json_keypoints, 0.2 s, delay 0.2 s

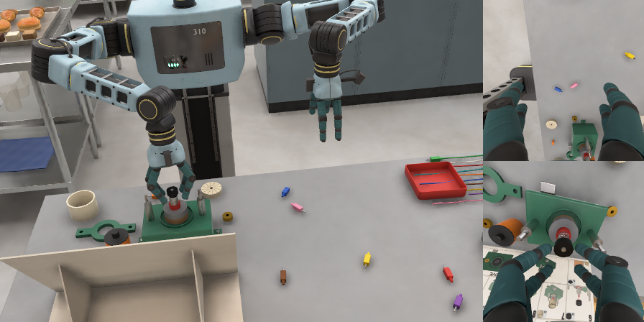R 537 -56 159, 17 3 -98, -20 98 0, 32, tips 19 -24 131, 19 24 131, -19 25 131, -19 -24 131. L 409 331 236, 0 0 -100, 100 0 0, 112, tips 19 66 131, 19 -66 131, -19 -66 131, -19 66 131. Base. Camera 1477 76 885, -82 3 -57, 8 99 -6
{"right": {"points": [516.7, -59.7, 277.4, 542.6, -81.5, 159.3, 532.0, -30.2, 159.2], "thumb": [18.6, -24.1, 130.6], "index": [18.6, 24.5, 131.1], "middle": [-18.6, 24.7, 131.0], "ring": [-18.6, -24.5, 130.7]}, "left": {"points": [409.0, 330.8, 356.2, 474.8, 330.6, 236.2, 343.1, 330.6, 236.3], "thumb": [18.6, 66.1, 131.0], "index": [18.6, -66.1, 131.0], "middle": [-18.6, -66.1, 131.0], "ring": [-18.6, 66.1, 131.0]}, "base": [0.0, 0.0, 0.000]}

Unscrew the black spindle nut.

{"right": {"points": [517.0, -58.8, 277.7, 535.8, -86.8, 159.6, 539.9, -34.8, 159.4], "thumb": [18.6, -24.6, 130.7], "index": [18.6, 25.0, 131.1], "middle": [-18.6, 24.2, 131.0], "ring": [-18.6, -23.8, 130.8]}, "left": {"points": [409.1, 331.0, 356.1, 474.9, 330.8, 236.0, 343.2, 330.9, 236.1]}}
